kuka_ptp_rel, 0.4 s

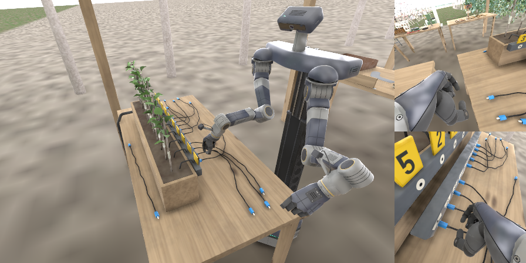R joints -57 53 55 61 -63 -87 112, 562 -11 85, 32 29 -90, -6 -95 -32, 7, tips 16 33 105, 18 66 107, 7 43 72, -10 40 64, -21 39 57. L joints 52 49 6 68 40 -105 -27, 472 508 206, 3 -44 -90, -99 -10 1, 16, tips 17 -25 107, 17 -68 107, 7 -44 74, -10 -40 66, -21 -39 59. Torso joints 687. Base. Camera 943 849 854, -30 -78 -55, -92 39 -5

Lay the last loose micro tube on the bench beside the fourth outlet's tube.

R: PTP_REL {A1 -5.31, A2 -6.16, A3 -0.59, A4 21.98, A5 3.64, A6 -5.23, A7 -21.01}
R: GRIP(15.4)
R: SET_thumb({thumb_x 0.5, thumb_y -1.2, thumb_z 0.4})
R: SET_middle({middle_x 0.0, middle_y 0.0, middle_z 1.0})
R: SET_ring({ring_x 0.0, ring_y -0.1, ring_z 1.0})
R: SET_little({little_x -0.2, little_y -0.1, little_z 1.5})
L: PTP_REL {A1 -2.22, A2 3.82, A3 0.05, A4 -10.46, A5 3.19, A6 0.57, A7 -3.92}
L: GRIP(15.8)
SET_base({forward -0.4, left 0.0, turn_left 0.00})
